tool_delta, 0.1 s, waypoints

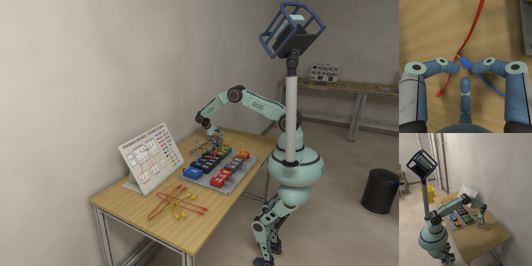R 151 817 1770, 57 82 10, -80 58 -14, 22, tips 0 -19 133, 17 9 132, -16 9 132. Base. Camera 1661, 0 39 92, 100 0 0

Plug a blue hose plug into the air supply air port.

R501499512499500501501t500500499i500500500m500500499 B500500500
